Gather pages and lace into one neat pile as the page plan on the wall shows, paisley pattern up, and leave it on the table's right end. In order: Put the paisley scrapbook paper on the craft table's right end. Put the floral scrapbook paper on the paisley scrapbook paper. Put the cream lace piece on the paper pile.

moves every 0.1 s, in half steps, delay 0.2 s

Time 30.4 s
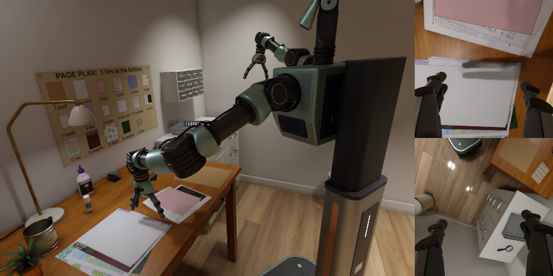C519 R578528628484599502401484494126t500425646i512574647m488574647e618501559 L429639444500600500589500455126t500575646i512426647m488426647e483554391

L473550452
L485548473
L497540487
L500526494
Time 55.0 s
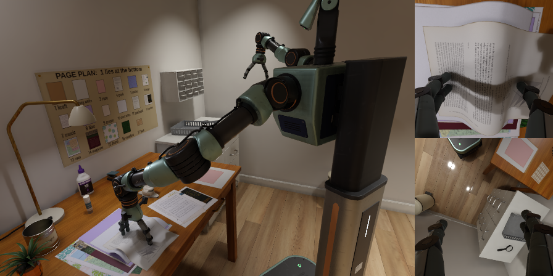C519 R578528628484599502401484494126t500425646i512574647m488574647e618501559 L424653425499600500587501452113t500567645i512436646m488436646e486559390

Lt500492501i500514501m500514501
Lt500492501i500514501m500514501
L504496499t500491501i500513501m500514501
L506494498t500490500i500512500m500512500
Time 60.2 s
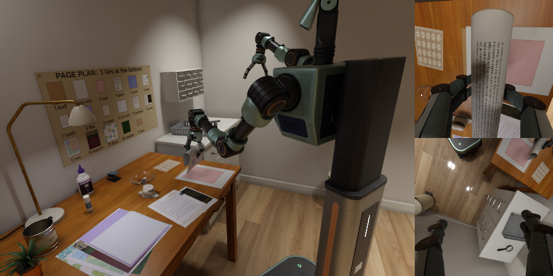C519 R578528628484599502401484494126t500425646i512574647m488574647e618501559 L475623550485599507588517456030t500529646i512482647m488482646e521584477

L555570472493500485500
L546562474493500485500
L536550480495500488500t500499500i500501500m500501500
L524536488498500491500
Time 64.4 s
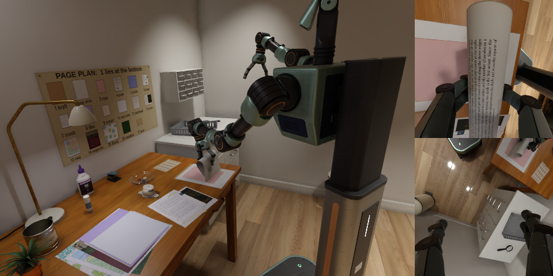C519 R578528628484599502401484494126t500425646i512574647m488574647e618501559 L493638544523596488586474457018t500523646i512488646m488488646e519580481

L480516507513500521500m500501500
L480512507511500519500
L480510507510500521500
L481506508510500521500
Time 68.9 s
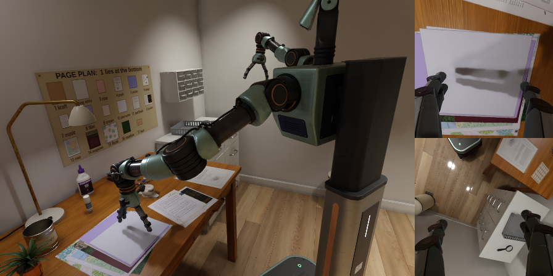C519 R578528628484599502401484494126t500425646i512574647m488574647e618501559 L420646432500600500589500454126t500575645i512426647m488427647e484560393

L502514496
hold
hold
hold
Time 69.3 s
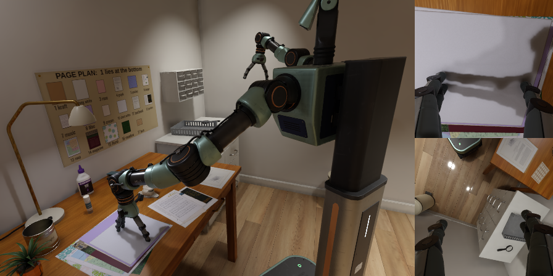C519 R578528628484599502401484494126t500425646i512574647m488574647e618501559 L419653430500600500589500454126t500575645i512426647m488426647e486566397

L502502499t500496500i500504500m500503500
Lt500488500i500512500m500511500
Lt500487500i500512500m500512500
Lt500487501i500513500m500513500
Lt500490501i500513500m500513500
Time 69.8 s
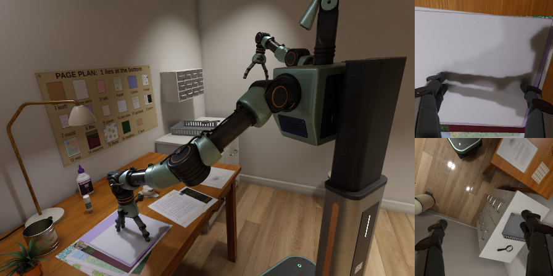C519 R578528628484599502401484494126t500425646i512574647m488574647e618501559 L419653430500600500589500454126t500572645i512430646m488429646e486566397

L503500497t500491501i500513500m500513500
L503500500t500491501i500514501m500513501
L503498500t500492501i500514501m500514501
Lt500491500i500513500m500513500
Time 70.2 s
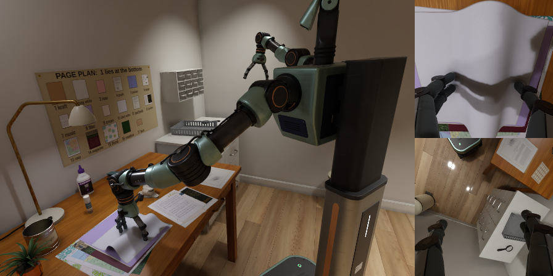C519 R578528628484599502401484494126t500425646i512574647m488574647e618501559 L419653430500600500589500454102t500562645i512444646m488443646e486566397

L504496499t500491500i500512500m500512500
L504492499t500491500i500512500m500512500
L504490499t500490500i500505500m500505500
L504486499t500490500i500505500m500505500
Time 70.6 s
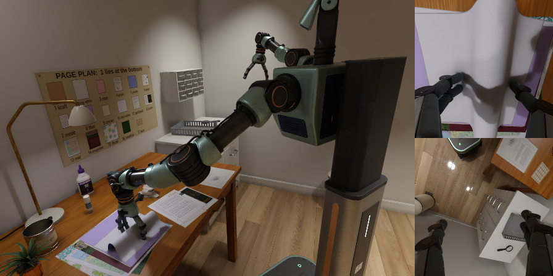C519 R578528628484599502401484494126t500425646i512574647m488574647e618501559 L419653430499600500589501454079t500553645i512457646m488457646e486566397

L504480499t500490500i500504500m500504500
L502476499t500490500
L501470502t500498500i500503500
L499458508t500495499i500507499m500506499
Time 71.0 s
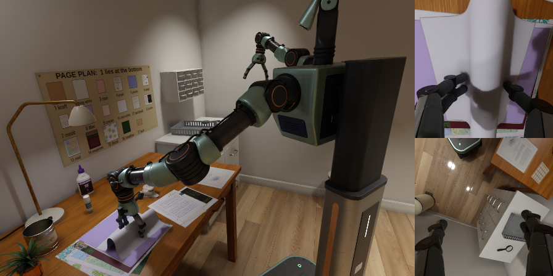C519 R578528628484599502401484494126t500425646i512574647m488574647e618501559 L419650430500600500589500454061t500542646i512464647m488464647e486563395

L494442518t500492499i500510499m500509499
L492426525m500509499
L490414532t500494499i500506499m500507499
L491420529t500496500i500504500m500505500
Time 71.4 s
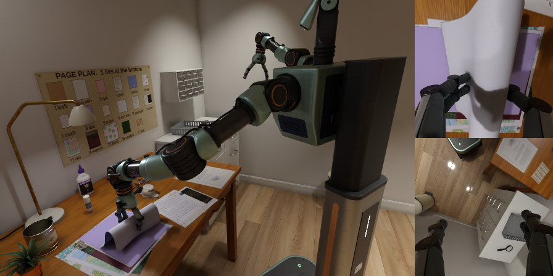C519 R578528628484599502401484494126t500425646i512574647m488574647e618501559 L418643432499600500589500454048t500535645i512471646m488470646e484558393

L494436524t500498500
L496454514
L498470507i500502500
L503484503
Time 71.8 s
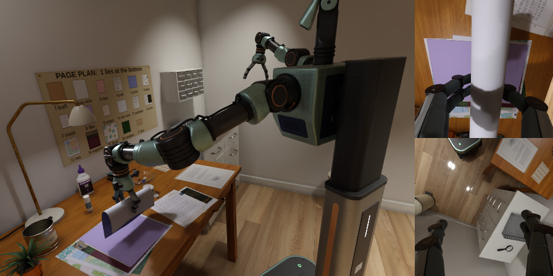C519 R578528628484599502401484494126t500425646i512574647m488574647e618501559 L416628438499600500589500454035t500529645i512477646m488477646e480550394

Lt500501501
Li500500501
Lm500500501
hold
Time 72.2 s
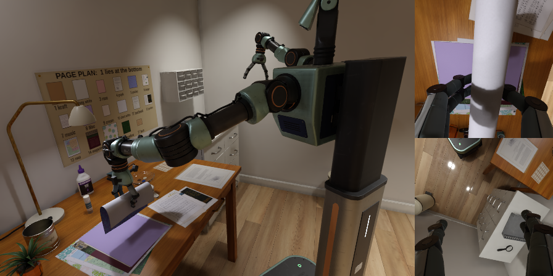C519 R578528628484599502401484494126t500425646i512574647m488574647e618501559 L415624439500600500589500454034t500529645i512478646m488477646e479549394

hold
L504496499t500499500i500501500m500501500
L507496499
hold
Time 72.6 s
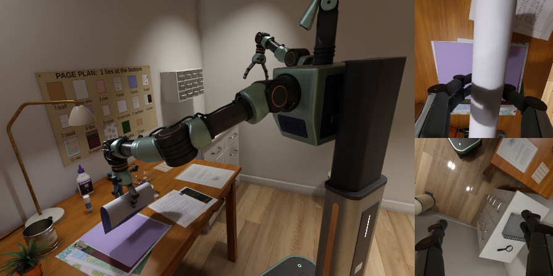C519 R578528628484599502401484494126t500425646i512574647m488574647e618501559 L415624439500600500589500454035t500530646i512478647m488477647e479549394

Lm500501500
Li500501500
Lt500499500
Lm500501500
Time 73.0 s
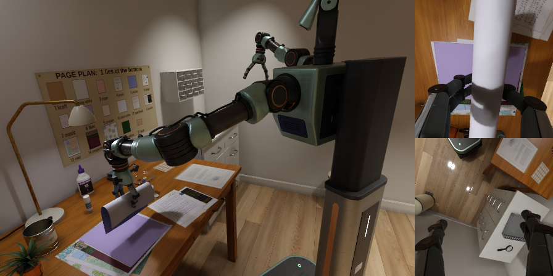C519 R578528628484599502401484494126t500425646i512574647m488574647e618501559 L416624439500600500589500454034t500529646i512478647m488478647e479548394

hold
Li500501500
Lm500501500
L506496500500498500500t500499500
L511496504500492500500
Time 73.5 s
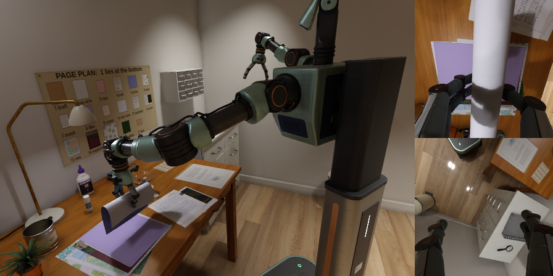C519 R578528628484599502401484494126t500425646i512574647m488574647e618501559 L415624439500600500589500454033t500529646i512479647m488479647e479548394

L518498509500484503500
L526498515498476504500i500501500m500501500
L531498524498468504500
L532498531498466504500
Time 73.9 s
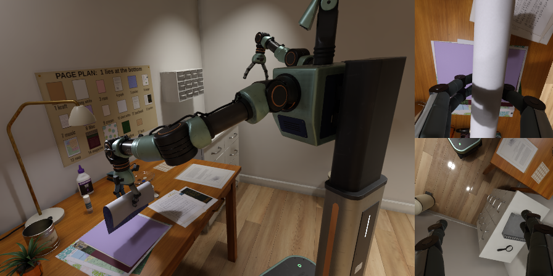C519 R578528628484599502401484494126t500425646i512574647m488574647e618501559 L417624440499600500591501459031t500528646i512480647m488479647e479547393

L535500535500462506500t500499500
L537500534500462506500
L540500529500462506500
L545500525498462504500i500501500m500501500
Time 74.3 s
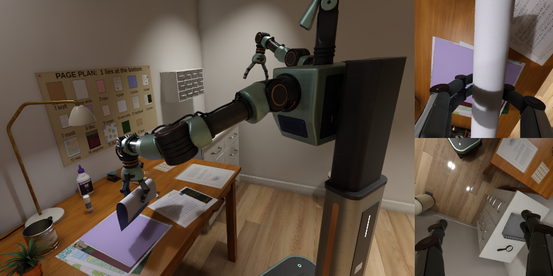C519 R578528628484599502401484494126t500425646i512574647m488574647e618501559 L423625447496600498598503481030t500528646i512480647m488480647e480547393

L547500521498462504500
L548500519498462504500
L550500518500462506500t500499500
L551500517500462506500
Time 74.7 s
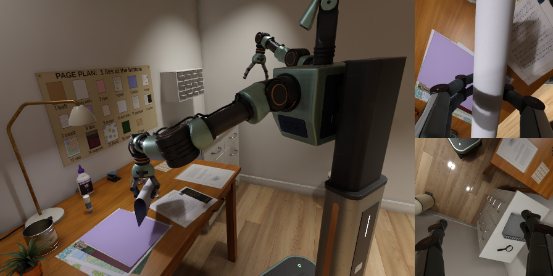C519 R578528628484599502401484494126t500425646i512574647m488574647e618501559 L431625452494600495599507508029t500527646i512481647m488481647e481549392

L552498511498464504500
L553498510500462503500i500501500
L553500507498462504500m500501500
L554500504498462504500
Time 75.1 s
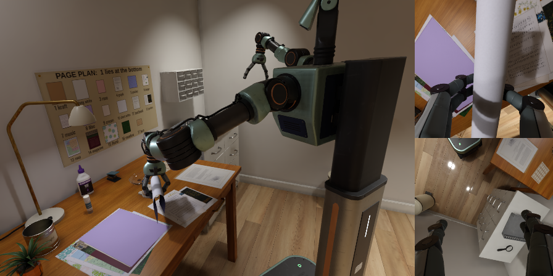C519 R578528628484599502401484494126t500425646i512574647m488574647e618501559 L441626456492599492593511534028t500526646i512481647m488481647e481550391

L554500501500462506500t500499500
L554500499500462506500
L557500496498462504500
L556500495498462504500i500501500
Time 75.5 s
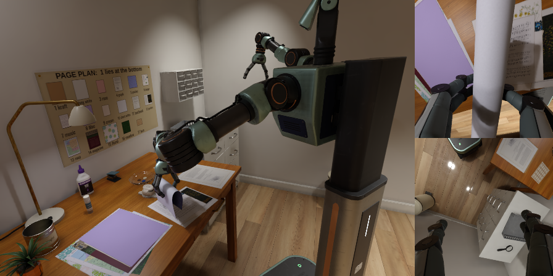C519 R578528628484599502401484494126t500425646i512574647m488574647e618501559 L451626458491599489580514558027t500526646i512482647m488481647e482551390

L554500493498462504500m500501500
L554500493498462504500
L555512500501466502500t500499500
L556534510506472498500
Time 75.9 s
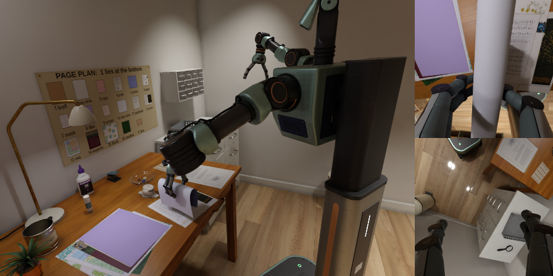C519 R578528628484599502401484494126t500425646i512574647m488574647e618501559 L462627457491598485562517577027t500526646i512482647m488482647e484553389

L552552521510482497500
L544564531513490494500i500501500
L530562532516498494500
L523556530516500494500m500501500
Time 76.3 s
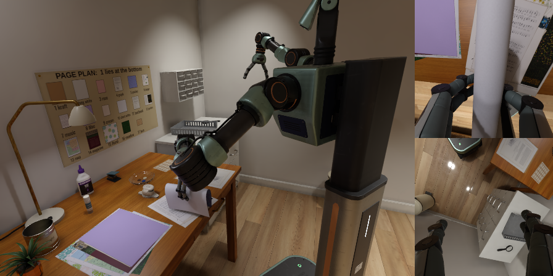C519 R578528628484599502401484494126t500425646i512574647m488574647e618501559 L473634459494599487545514588026t500525646i512482647m488482647e492568389

L517544523512500495500t500499500
L510528515507500496500
L506516510506500498500
Li500501500
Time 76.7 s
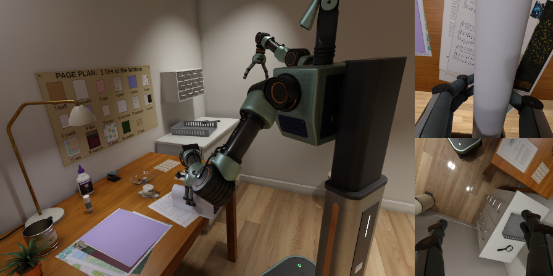C519 R578528628484599502401484494126t500425646i512574647m488574647e618501559 L478645466499600497544503590025t500525646i512483647m488483647e503581392

hold
hold
Lm500501500
Lt500499500
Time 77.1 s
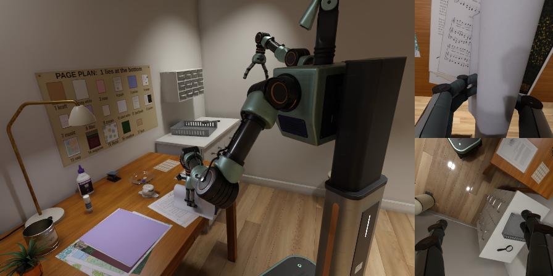C519 R578528628484599502401484494126t500425646i512574647m488574647e618501559 L479648467500600499544501590024t500524646i512484647m488483646e505583392

L499498498
hold
Li500501500
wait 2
L502496499t500503501i500497501m500497501
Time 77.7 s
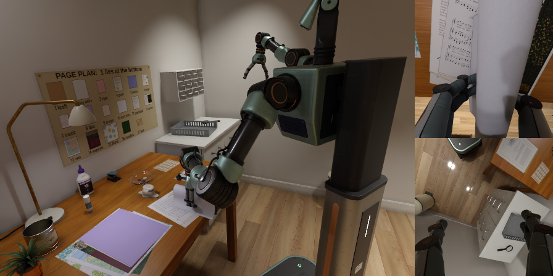C519 R578528628484599502401484494126t500425646i512574647m488574647e618501559 L478648467500600499544501590022t500523646i512484647m488484646e505583392

Lt500520505i500477505m500477505
L502494499t500539503i500452503m500453503
L502492499t500545498i500448498m500449498
L502484499t500530496m500464495
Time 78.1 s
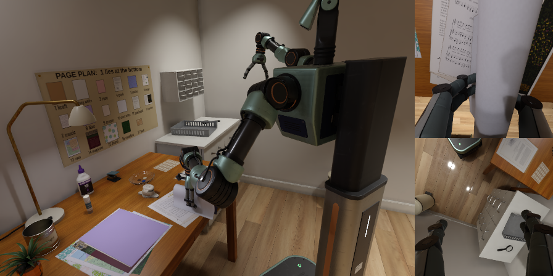C519 R578528628484599502401484494126t500425646i512574647m488574647e618501559 L478647467500600499544501590034t500529648i512478649m488478649e504583392

L502474499t500516496
L503464497t500507498
L503460497
L502466499
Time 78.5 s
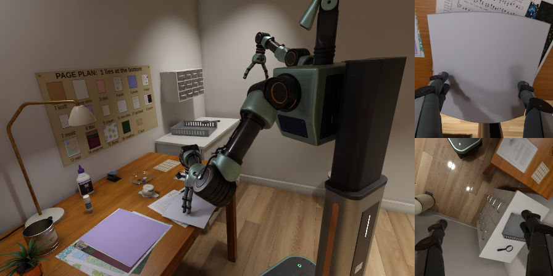C519 R578528628484599502401484494126t500425646i512574647m488574647e618501559 L478645467500600499544501590126t500572647i512428648m488428647e502581392

L502476499
L502486499
hold
hold
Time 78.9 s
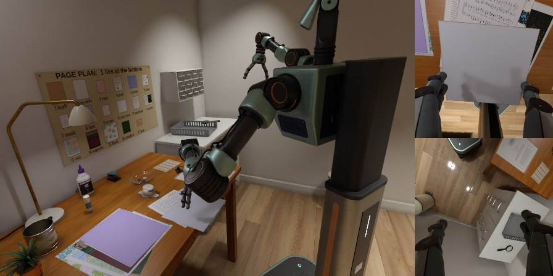C519 R578528628484599502401484494126t500425646i512574647m488574647e618501559 L478638467500600499544501590126t500576645i512427647m488427647e497575390

Lt500499500
L502498499500502500500t500495500i500503500m500504500
L507496496498508501500t500488500i500511500m500511500
L513496494495518504500t500488500i500511500m500511500
L522494489492532509500t500490499i500510499m500510499
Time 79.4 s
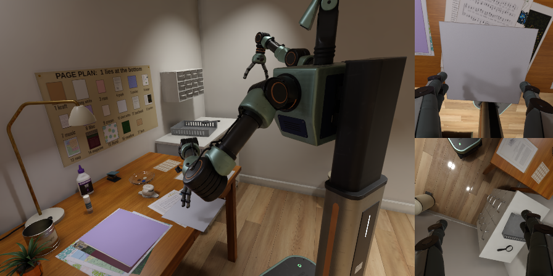C519 R578528628484599502401484494126t500425646i512574647m488574647e618501559 L478638467500600499545501589126t500572646i512429647m488429647e497574390

L531492487489544512500t500493499i500510499m500510499
L538490483488552513500t500494500i500511500m500511500
L541492481486556514500t500495500i500510500m500505500
L540494479486556517500t500494500i500505500m500505500
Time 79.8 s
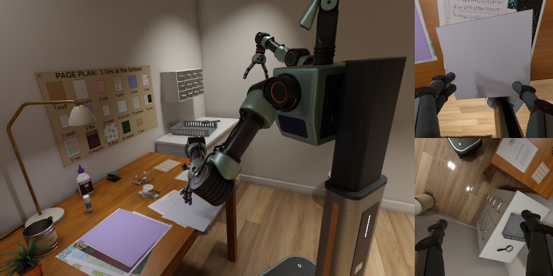C519 R578528628484599502401484494126t500425646i512574647m488574647e618501559 L483637465493600494565509575098t500559645i512444647m488444647e501578390

L540498479488556520500t500492500i500503500m500504500
L540504479492556525500t500501500i500502500
L539510478496554529500t500501500
L536512475499554533500t500497500i500501500
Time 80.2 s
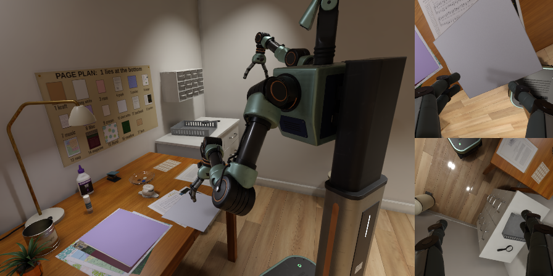C519 R578528628484599502401484494126t500425646i512574647m488574647e618501559 L491636461477597492587525542084t500551645i512451647m488450647e516588389

L535512473499554535500t500496500i500503500m500503500
L533512474499554535500t500496500i500501500m500501500
L533512474497552534500t500497500i500502500m500502500
L532512476499552533500t500499500i500499500m500499500
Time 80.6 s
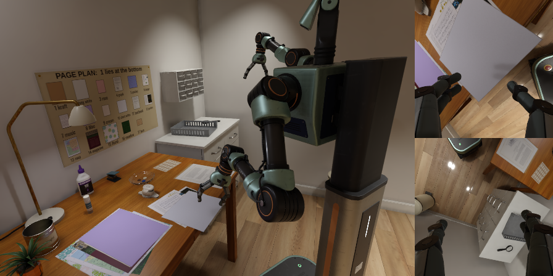C519 R578528627484599502401484494126t500425646i512574647m488574647e618501559 L498639457455589504589545508080t500550645i512453647m488452647e546590380

L529512478499548530500
L524510482501540526500m500499500
L520508486501532520500
L512504490502522514500
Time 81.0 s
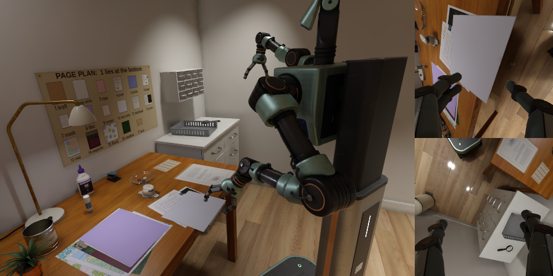C519 R579528628484599502401484494126t500425646i512574647m488574647e618501559 L504641452441578521574563478079t500549646i512453647m488452647e571578372

L509504492501514507500
hold
L502500499501502502500
hold
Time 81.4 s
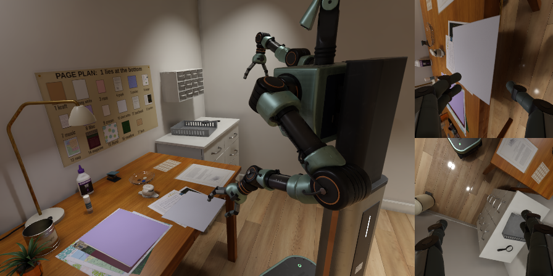C519 R579528628484599502401484494126t500425646i512574647m488574647e618501559 L506642451438572530565569468079t500549646i512453647m488452647e576570368

L502498499
Lt500496500i500504500m500504500
L502504499503500503500t500488500i500512500m500512500
L500512500504500507500i500512500m500512500
L500520503507502515500t500491500i500512500m500512500
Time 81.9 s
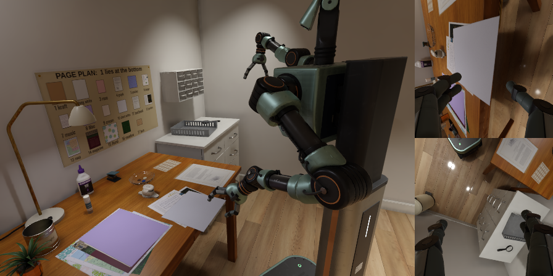C519 R579528628484599502401484494126t500425646i512574647m488574647e618501559 L506642451437572530564570468078t500548646i512453647m488453647e576570367

L500522506510502518500t500489500i500512500m500512500
L502526506510502521500t500488500i500512500m500512500
L502528506510500521500t500488500i500512500m500512500
L501530504511502519500t500488500i500512500m500512500
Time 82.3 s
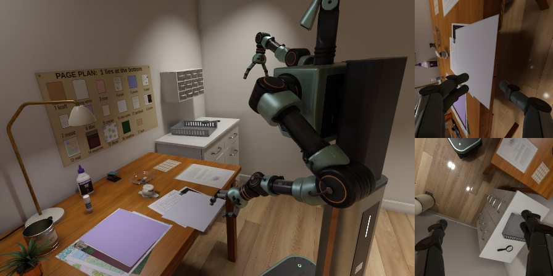C519 R579528628484599502401484494126t500425646i512574647m488574647e618501559 L506646452432565534558576471051t500535646i512468647m488467647e581571371

L501528504511502519500t500497499i500502499m500502499
L501528504510502521500t500496499i500503499m500503499
L500526506510500521500t500499500i500501500m500501500
L494522508511502519500t500496500i500504500m500504500
